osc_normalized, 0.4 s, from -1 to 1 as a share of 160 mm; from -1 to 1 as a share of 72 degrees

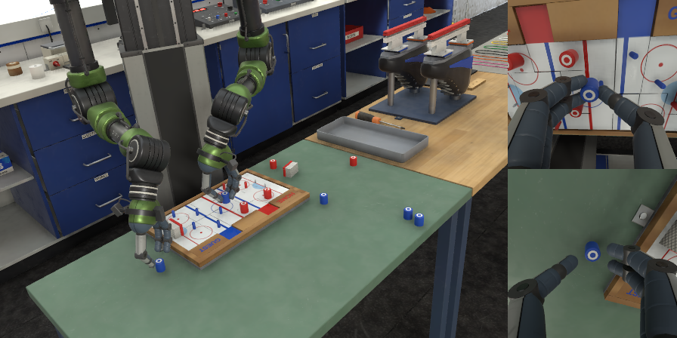R 459 -148 48, -5 3 -100, -82 56 6, 35, tips 0 -26 145, 12 26 147, -12 26 147. L 316 51 75, -2 7 -100, 32 -95 -7, 10, tips 0 14 145, 12 -14 146, -12 -13 146. Base. Camera 1386 -126 693, -86 21 -46, 29 95 -10

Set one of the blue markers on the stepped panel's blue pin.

[0.000, 0.000, 0.000, 0.000, 0.000, 0.000, 0.44, 0.000, 0.000, 0.000, 0.000, 0.000, 0.000, 0.000, 0.000, 0.000, -0.019, -0.044, -0.032, -0.001, -0.004, -0.023, 1.00, 0.000, 0.000, 0.000, 0.000, 0.000, 0.000, 0.000, 0.000, 0.000, 0.000, 0.000, 0.000]
